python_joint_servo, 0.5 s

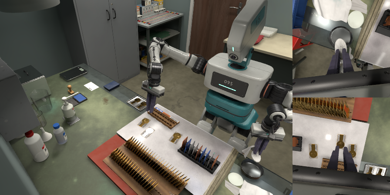R joints 133 53 -122 104 106 -81 44, 486 -291 178, 19 -2 -98, 0 -100 2, 15. L joints 97 73 -84 136 101 -97 90, 309 274 106, 0 0 -100, 45 -89 0, 10. Torso joints 251. Base. Camera 1140 313 942, -57 -55 -60, -68 73 -3
right.servo_j([2.313, 0.926, -2.133, 1.810, 1.847, -1.406, 0.765])
right.gripper.move(0.015)
left.servo_j([1.690, 1.270, -1.464, 2.367, 1.755, -1.701, 1.576])
left.gripper.move(0.010)
torso.move(0.251)
base.move(0.000, 0.000, 0.000)

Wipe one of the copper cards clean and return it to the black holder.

left.gripper.move(0.000)
